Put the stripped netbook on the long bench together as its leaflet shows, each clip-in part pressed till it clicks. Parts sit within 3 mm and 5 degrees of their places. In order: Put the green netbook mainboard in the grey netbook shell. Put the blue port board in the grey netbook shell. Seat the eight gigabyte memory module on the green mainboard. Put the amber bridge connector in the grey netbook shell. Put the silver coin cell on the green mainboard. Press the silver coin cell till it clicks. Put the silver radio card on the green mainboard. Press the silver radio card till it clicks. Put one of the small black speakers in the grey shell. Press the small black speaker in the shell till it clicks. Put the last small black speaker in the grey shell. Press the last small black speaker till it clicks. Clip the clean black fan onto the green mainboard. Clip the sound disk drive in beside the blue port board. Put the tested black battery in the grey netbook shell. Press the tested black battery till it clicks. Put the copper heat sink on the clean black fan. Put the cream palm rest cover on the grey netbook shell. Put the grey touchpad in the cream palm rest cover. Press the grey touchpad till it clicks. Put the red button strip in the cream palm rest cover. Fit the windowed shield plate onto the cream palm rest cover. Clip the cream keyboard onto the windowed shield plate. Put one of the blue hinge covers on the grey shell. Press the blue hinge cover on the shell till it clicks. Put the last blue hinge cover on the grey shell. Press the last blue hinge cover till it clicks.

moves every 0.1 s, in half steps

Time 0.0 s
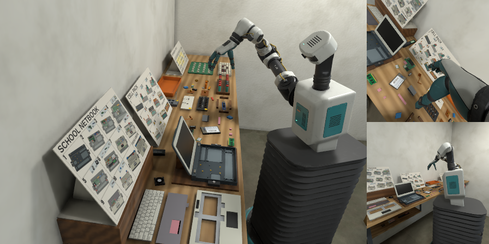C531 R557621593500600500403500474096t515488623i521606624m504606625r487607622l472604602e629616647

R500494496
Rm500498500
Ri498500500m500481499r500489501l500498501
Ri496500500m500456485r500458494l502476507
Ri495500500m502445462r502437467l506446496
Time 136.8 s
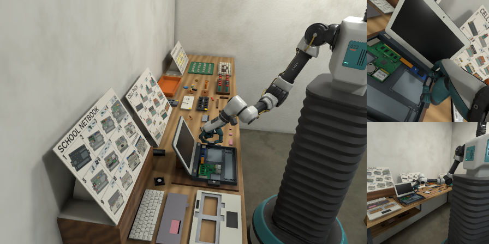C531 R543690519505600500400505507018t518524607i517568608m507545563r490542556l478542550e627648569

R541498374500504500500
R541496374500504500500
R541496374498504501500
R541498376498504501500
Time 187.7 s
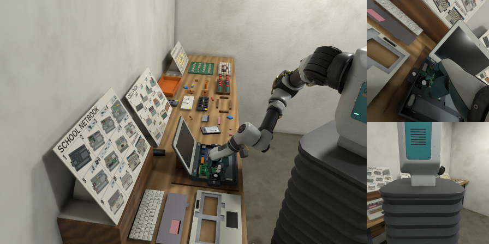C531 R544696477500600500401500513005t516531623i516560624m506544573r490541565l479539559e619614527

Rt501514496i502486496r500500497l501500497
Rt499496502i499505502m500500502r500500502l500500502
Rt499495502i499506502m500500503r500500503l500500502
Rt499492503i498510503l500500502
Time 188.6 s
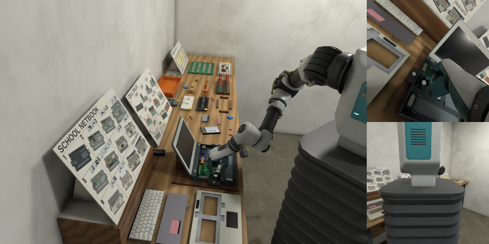C531 R544696477500600500401500513008t515530624i515563625m507544574r490540566l479539559e619615527

R500510494
R499516496
R499522498
R500528500
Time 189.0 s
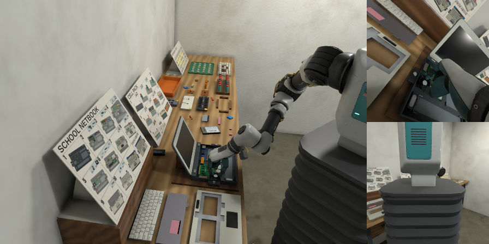C531 R544697476500600500401500514008t514530624i515563625m507544574r490540566l479539559e621618525

R500532500
R500536500t502501500
Rt503501500i500501501
R500538504t503502500
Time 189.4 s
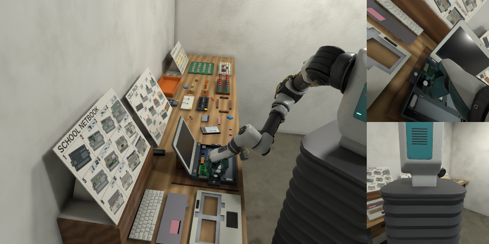C531 R544697476499600501401499514009t512529624i515563625m507544574r490540566l479539559e621619524

R497500497500500500500t504507499i501496499m500499499r500500499l500500499
Rt504509499i501496499m500500497r500500497l500500498
Rl501500497
Rt501505499i500497499m500500497r500500497
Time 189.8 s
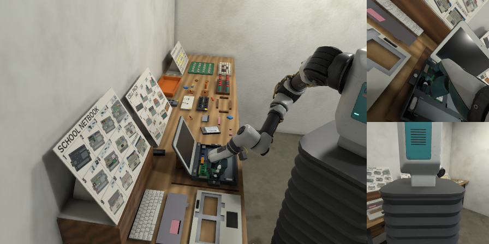C531 R543697475499600501401499513003t514533624i516559624m507544572r490541564l478539558e621619524

Rt501506498i500497499m500500497r500500497l501501498
R502498499t501496501i499506502m500499500r500500499l500501500
R499488498t501493501i499507502m500500502r500501503l500500502
R499470498t500491502l500500502
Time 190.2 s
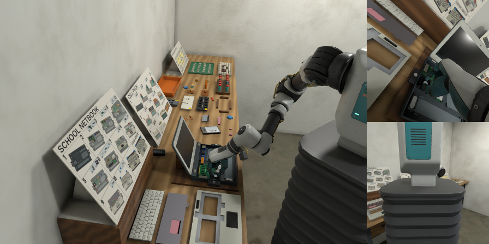C531 R543697476499600501401499514004t515533624i516561625m507543571r490541562l479540557e621618525

R501456497t500496501m500500502r500500502l500500502
R501452497t500500501m499500502r500500502l500500502
R500462496t500501500r500499501
Rm500500501r500499501
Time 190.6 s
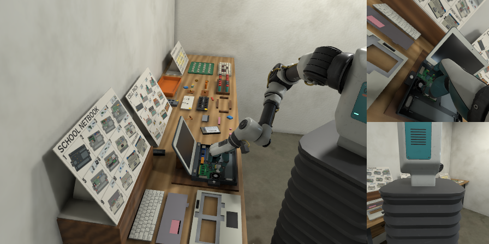C531 R543689476499600501401499513009t515529625i515563625m506544573r490541565l479540559e611607531

R500492496m500500501l500499500
hold
hold
R515494488t500493500i500508500
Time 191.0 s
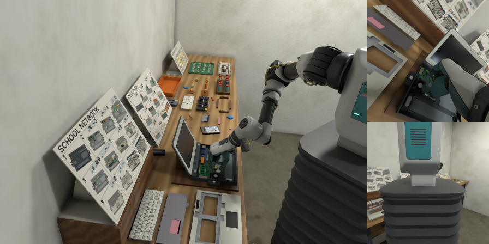C531 R544688476499600501401499514009t515530624i515564625m506544574r490540566l478539559e610605532

R531492480t500481500i500519500
R554492467t500472500i500528500
R568494460
R578494456
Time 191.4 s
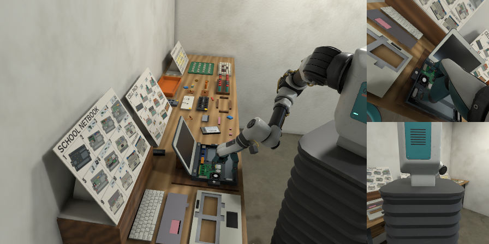C531 R552687471499600501401499514047t515504625i515590626m506544574r490540566l478539559e628616525

R576496457
R558498466
R530498478
hold
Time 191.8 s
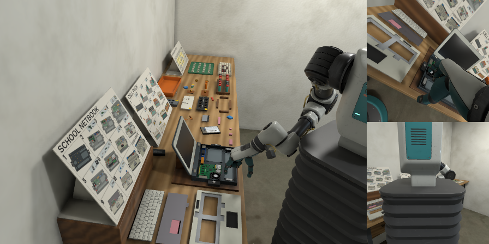C531 R563686465499600501401499514053t515500624i515593625m506544574r490540566l478539559e651624509

hold
hold
hold
hold
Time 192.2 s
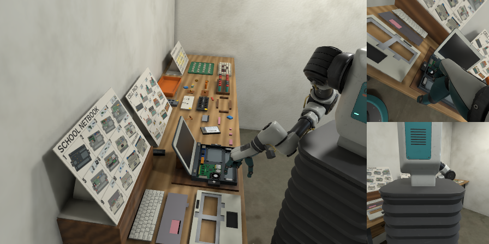C531 R563687465499600501401499513053t515500624i515593625m506544574r490540566l478539559e651624509

R505498496
hold
R503500497
hold
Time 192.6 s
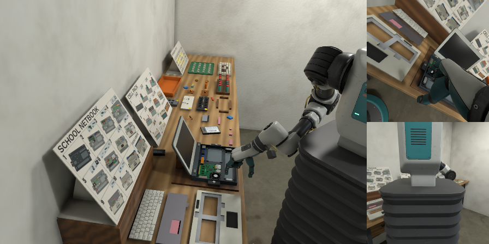C531 R564687465499600501401499514053t515500624i515593625m506544574r490540566l478539559e652624509

hold
hold
hold
B496499500
B489496500
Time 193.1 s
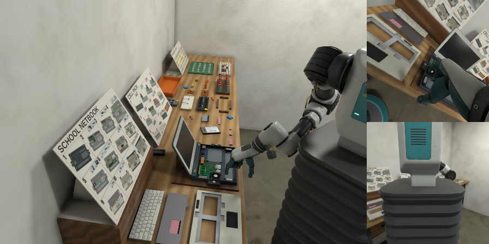C531 R564687466499600501401499514053t515500624i515593625m506544574r490540566l478539559e652624509

B481493500
B474490500
B468488501
B461486501
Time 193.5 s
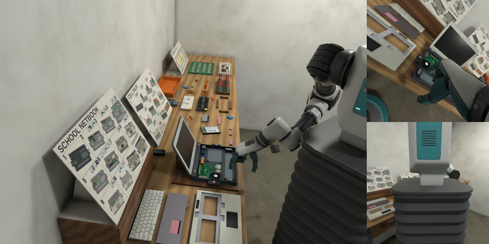C531 R571687476499600501401499513053t515500624i515593625m506544574r490540566l478539559e657624519

B455484501
B451483501
B450482501
B448481501
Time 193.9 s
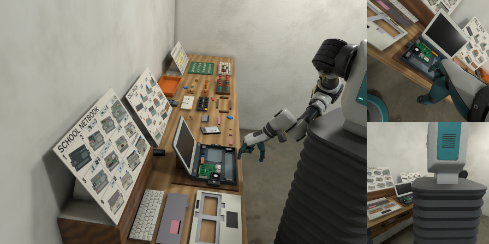C531 R581687491499600501401499513053t515500624i515593625m506544574r490540566l478539559e669624536

B447481500
B448481501
B450482501
B452483501
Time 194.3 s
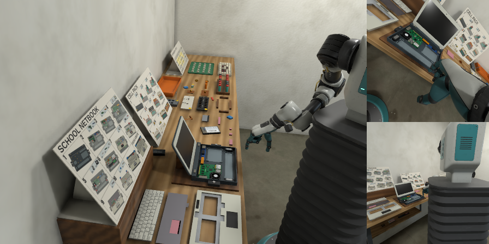C531 R595687513499600500401499513053t515500624i515593625m506544574r490540566l478539559e681624555

B457485500
B462486501
B469488501
B475491501
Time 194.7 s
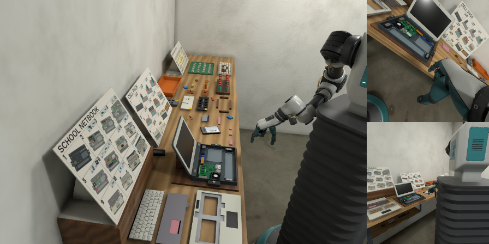C531 R603687526499600500401499513053t515500624i515593625m506544574r490540566l478539559e690624568

B482494500
B490496500
hold
hold
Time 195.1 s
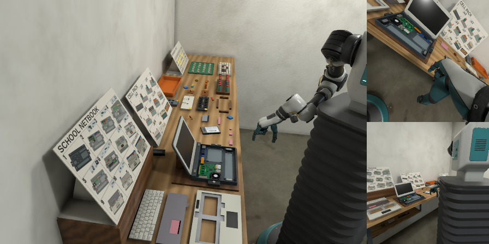C531 R605687529499600500401499513053t515500624i515593625m506544574r490540566l478539559e693625573

hold
hold
hold
R484496519500514500500
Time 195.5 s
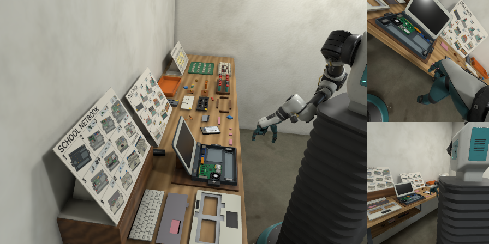C531 R605687529499600501401499513053t515500624i515593625m506544574r490540566l478539559e693624573

R462496540500528500500
R431498560500544500500
R411500571500556500500
R396498577500564500500
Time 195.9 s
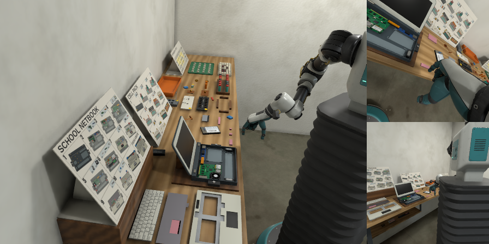C531 R592687541500600500409500541053t515500624i515593625m506544574r490540566l478539559e671619587

R395496580502566499500
R391494581502568499500
R394496582502568499500
R392496583503570501500
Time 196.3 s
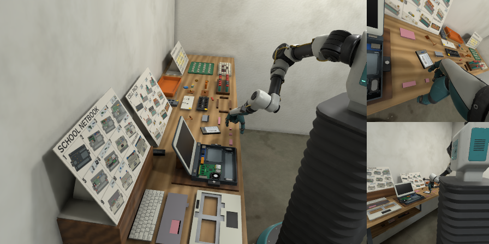C531 R572687557500600500435500576053t515500624i515593625m506544574r490540566l478539559e635603595

R392496583503568501500
R395494580501566502500
R403496577500562500500
R426508560500548500500
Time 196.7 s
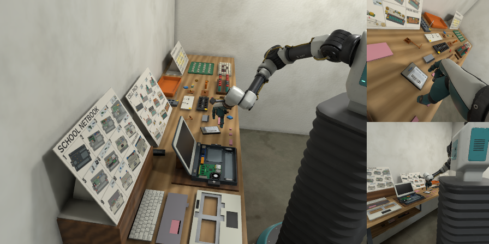C531 R552687572500600500472500596053t515500624i515593625m506544574r490540566l478539559e623604590

R449520540500534500500
R477518517502516499500
R493508505
hold
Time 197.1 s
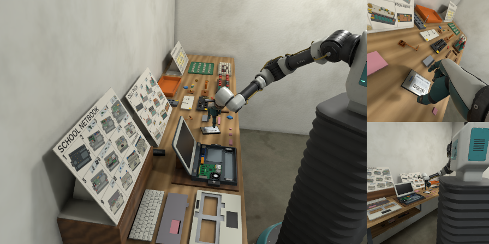C531 R547690576500600500483500598053t515500624i515593625m506544574r490540566l478539559e624617582

hold
R501498497500500500500
R501498497
R499506498500502500500
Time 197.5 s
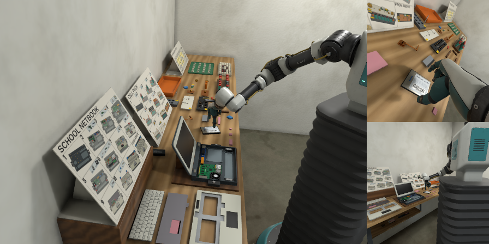C531 R548690576500600500483500598053t515500624i515593625m506544574r490540566l478539559e624617582

R496520501500504500500
R494536502
R496548501
R500552500
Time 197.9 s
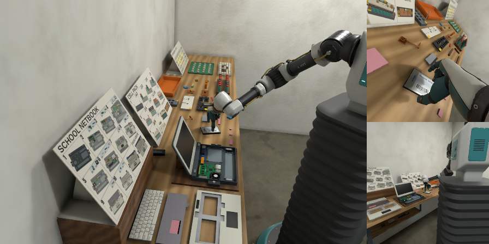C531 R547698577501600500485500599053t515500624i515593625m506544574r490540566l478539559e625624576

R501544497
R501528497
hold
hold
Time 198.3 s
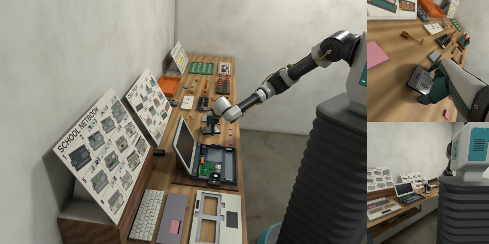C531 R547703577500600500484500599053t515500624i515593625m506544574r490540566l478539559e626630571

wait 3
R499496498
R498496501
hold
hold
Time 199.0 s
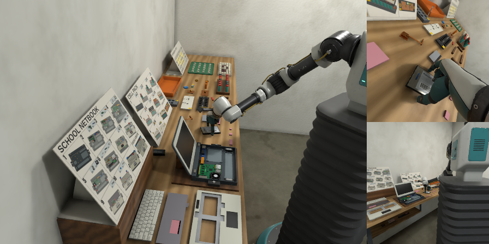C531 R547703577500600500484500599053t515500624i515593625m506544574r490540566l478539559e626630571

hold
R502496495500502500500t500505500i500494500
R502494495
Ri500494500
Rt500504500i500499500
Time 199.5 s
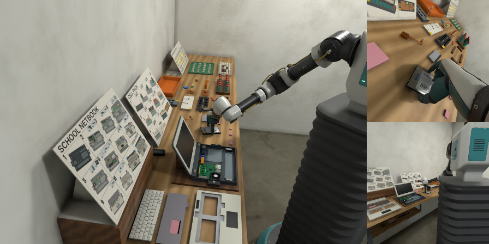C531 R547703577500600500485500599046t515504624i515588625m506544574r490540566l478539559e626630571

Rt500504500
R501496497501500502500t500503500i500495500
Rt500507500i500489500m500500497r500501498l501501498
Rt500511500i500486500r500500497
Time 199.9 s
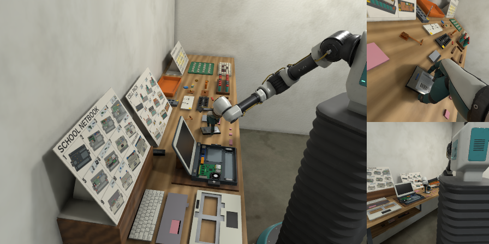C531 R547703577499600500485500599044t515506624i515586625m506544573r490540565l479539558e626630571

Rm500500497r500500497l501501497
Rt501513500i501487500m500500497r500500497
R502498499m500500497r500500497l500500498
Rm500500497r500500497l500500498
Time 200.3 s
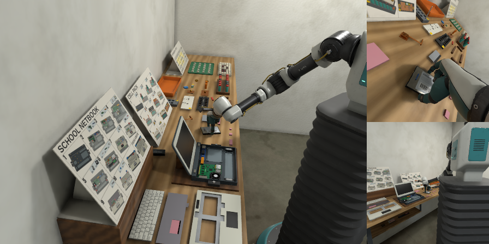C531 R547703577499600500485500599044t515505624i515585626m506544568r490540561l479540555e627630571

hold
Rt500513500m500500497r500500497l500501498
hold
Rm500500497r500501498l500501498
hold
Rm500501498r499501499l500501498
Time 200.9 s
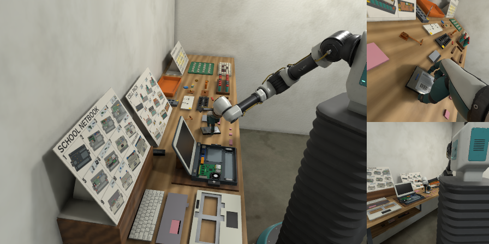C531 R547703577499600500485500599044t515505624i515585626m506544565r491541558l479541552e627630571

R501494497
R501476497
R501454497500498500500m500500499r500502499
R498422488500492500500
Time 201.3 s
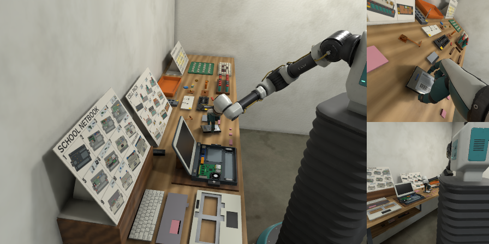C531 R547698577499600500485500599044t515506625i515585626m506545563r490542556l478542551e626627574

R500408470500482500500
R499428434500462500500
R502464401499444498500t500495500i499508500m500499512r500497510l501497509
R501488382499432498500
